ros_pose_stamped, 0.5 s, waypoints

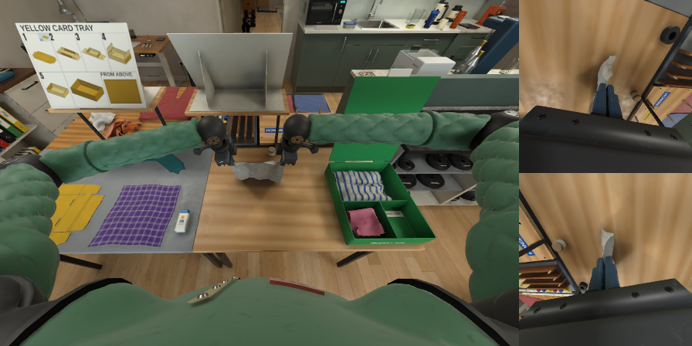R 615 -96 219, 20 10 -97, -98 -1 -21, 2. L 614 117 220, 22 -15 -96, 97 -1 22, 2. Base. Head 0 52. Camera 139 0 763, 61 0 -79, 0 -100 0
right_pose: {position: {x: 0.6152, y: -0.0959, z: 0.2194}, orientation: {x: -0.711, y: 0.694, z: -0.040, w: 0.106}}
right_gripper: {position: 0.0025}
left_pose: {position: {x: 0.6136, y: 0.1173, z: 0.2197}, orientation: {x: 0.709, y: 0.693, z: 0.028, w: 0.130}}
left_gripper: {position: 0.0017}
base: {forward: 0.0000, left: 0.0000, turn_left: 0.000}
head: {pan: 0.002, tilt: 0.906}

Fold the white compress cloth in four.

right_pose: {position: {x: 0.6273, y: -0.0968, z: 0.2638}, orientation: {x: -0.706, y: 0.701, z: -0.028, w: 0.097}}
right_gripper: {position: 0.0036}
left_pose: {position: {x: 0.6286, y: 0.1164, z: 0.2641}, orientation: {x: 0.710, y: 0.695, z: 0.012, w: 0.112}}
left_gripper: {position: 0.0032}
head: {pan: 0.000, tilt: 0.905}
